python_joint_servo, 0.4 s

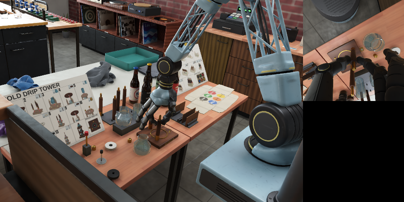R joints 18 27 15 130 -14 23 -54, 547 -31 130, 2 2 -100, 46 89 3, 14, tips 0 -20 175, 30 95 176, 0 18 177, -30 95 176. Torso joints 505. Base. Camera -95 791 772, 58 -67 -46, -72 -69 10
arm.servo_j([0.314, 0.474, 0.270, 2.273, -0.247, 0.403, -0.939])
arm.gripper.move(0.014)
arm.move_thumb(0.000, -0.020, 0.175)
arm.move_index(0.030, 0.095, 0.176)
arm.move_middle(0.000, 0.018, 0.177)
arm.move_ring(-0.030, 0.095, 0.176)
torso.move(0.505)
base.move(0.000, 0.000, 0.000)

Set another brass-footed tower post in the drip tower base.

arm.servo_j([0.290, 0.479, 0.243, 2.275, -0.229, 0.390, -0.881])
arm.gripper.move(0.000)
arm.move_thumb(0.000, -0.009, 0.171)
arm.move_index(0.030, 0.096, 0.176)
arm.move_middle(0.000, 0.000, 0.170)
arm.move_ring(-0.030, 0.096, 0.176)
